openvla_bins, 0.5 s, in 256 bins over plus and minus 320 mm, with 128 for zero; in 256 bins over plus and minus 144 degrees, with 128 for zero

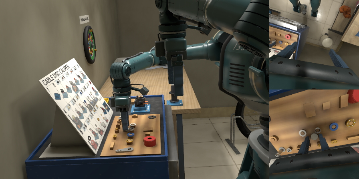R -34 133 1181, 8 96 26, -6 27 -96, 33. L 103 -12 795, 8 96 26, 1 26 -97, 110. Base. Camera 466, -8 -96 -26

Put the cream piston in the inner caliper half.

128 131 128 128 128 128 76 128 128 128 128 128 128 255 128 128 128
